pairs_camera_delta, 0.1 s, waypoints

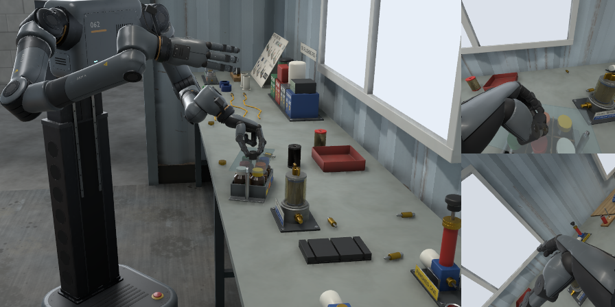R -39 -263 1427, 55 -6 83, 82 25 -52, 96, tips 17 -13 122, 29 106 123, 6 107 125, -18 107 121. L 71 -5 1743, 18 96 -20, -95 12 -28, 18, tips 17 -26 123, 25 -61 125, 6 -60 124, -14 -43 56. Base. Camera 692, 0 -94 -33

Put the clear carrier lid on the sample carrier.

R: position x=+1 y=-1 z=+0 | L: position x=+0 y=+6 z=+2 grip=-15 thumb thumb_x=+3 thumb_y=-27 thumb_z=-9 index index_x=-1 index_y=+15 index_z=-6 middle middle_x=+0 middle_y=+14 middle_z=-7 ring ring_x=+0 ring_y=+0 ring_z=+0 | base forward=+0 left=+0 turn_left=+0.0
